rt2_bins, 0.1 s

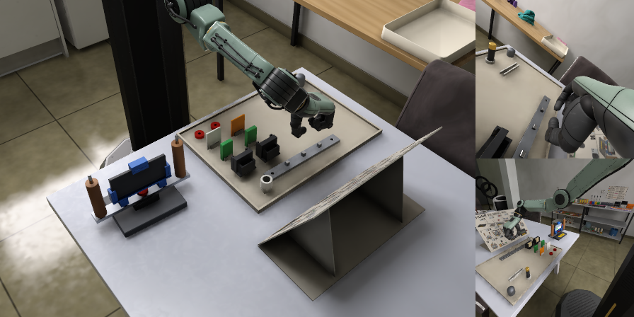R 473 500 880, -4 5 -100, -56 82 7, 8, tips 22 37 129, 24 75 131, 8 52 90, -13 48 80. Base. Camera 1455 265 1778, -70 3 -71, 4 100 1

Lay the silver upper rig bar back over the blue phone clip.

0 128 128 121 128 128 128 237 128 128 128 128 128 128 128 128 128 128 128 128 128 128 128
